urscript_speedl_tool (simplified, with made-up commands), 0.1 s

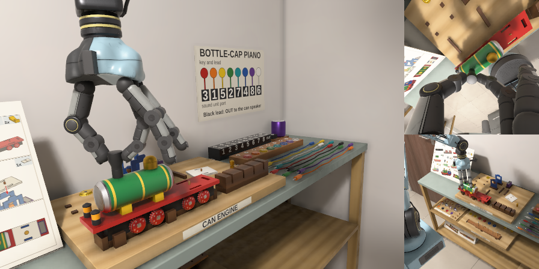R -150 101 436, -1 100 0, 100 1 -1, 18, tips 0 -21 175, 30 108 170, 0 20 177, -30 94 176. Camera 280, -1 19 98, 100 6 0

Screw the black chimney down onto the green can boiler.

speedl(in_tool([0.000, 0.000, 0.000, 0.00, 0.00, 0.00]), a=5)
rq_move(250)
set_thumb([0.000, 0.000, 0.000])
set_index([0.000, 0.000, 0.000])
set_middle([0.000, 0.000, 0.000])
set_ring([0.000, 0.000, 0.000])
